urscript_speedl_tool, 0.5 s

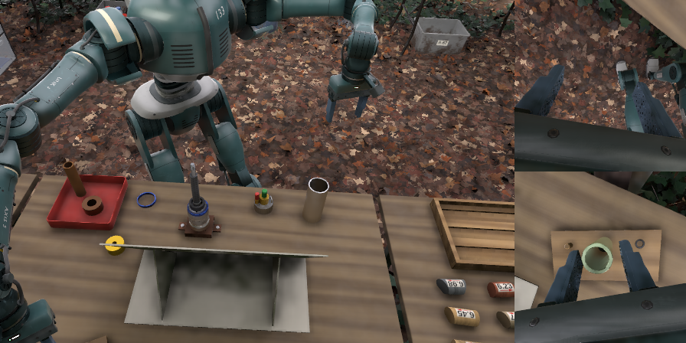R -363 761 216, 20 94 -29, -84 0 -55, 43. L 266 651 838, 0 100 1, -96 0 -28, 78. Base. Camera 1633, 3 73 69, 100 -4 0

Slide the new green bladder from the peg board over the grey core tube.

speedl(in_tool([-0.001, 0.001, 0.011, 0.00, 0.00, 0.00]), a=5) # right
rq_move(195) # right
speedl(in_tool([0.000, 0.000, 0.000, 0.00, 0.00, 0.00]), a=5) # left
rq_move(73) # left
set_base([0.000, 0.000, 0.000])
